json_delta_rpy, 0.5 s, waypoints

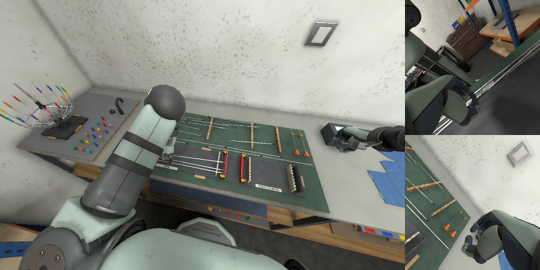R 489 -400 219, 1 2 -100, 100 0 1, 3, tips 15 28 90, 15 51 92, 5 37 62, -9 34 56. L 406 248 59, -2 13 -99, 99 11 -1, 0, tips 15 -33 91, 16 -44 92, 5 -36 59, -8 -34 52. Base. Head 12 52. Camera 128 14 627, 60 13 -79, 21 -98 0

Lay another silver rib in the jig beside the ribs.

{"right": {"position": {"x": 0.0, "y": -0.1, "z": -0.1}, "rotation": {"roll": -0.9, "pitch": 0.4, "yaw": -0.1}, "thumb": {"thumb_x": -0.1, "thumb_y": 0.1, "thumb_z": 0.0}, "index": {"index_x": -0.4, "index_y": 0.1, "index_z": 0.0}, "middle": {"middle_x": 0.0, "middle_y": 0.0, "middle_z": 0.1}, "ring": {"ring_x": 0.0, "ring_y": 0.0, "ring_z": -0.8}}, "left": {"position": {"x": -0.4, "y": -0.5, "z": -11.2}, "rotation": {"roll": -0.1, "pitch": 6.3, "yaw": -2.3}, "grip": 0.01, "thumb": {"thumb_x": 0.6, "thumb_y": -1.1, "thumb_z": -0.4}, "index": {"index_x": 0.3, "index_y": 1.2, "index_z": -1.1}, "middle": {"middle_x": -0.1, "middle_y": 0.0, "middle_z": -0.1}, "ring": {"ring_x": 0.0, "ring_y": 0.0, "ring_z": -0.1}}, "base": {"forward": -0.5, "left": -0.1, "turn_left": 0.0}}
